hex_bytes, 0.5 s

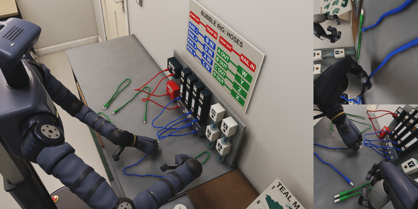R 92 1075 648, -10 99 -1, -5 0 100, 12, tips 17 28 106, 17 66 108, 7 44 74, -10 41 66, -21 39 59. L -12 1129 824, 42 68 60, -82 0 57, 0, tips 15 -37 125, 16 -57 126, 7 -45 63, -10 -43 56, -22 -41 51. Base. Camera 1157, 0 71 71, 100 0 0

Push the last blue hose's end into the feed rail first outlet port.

85787E9DC7AE8A2A5FDFB800800800800800800800800800800800800800800800800800800800800800FFF800800800800800800800800800800800800800800800800800800
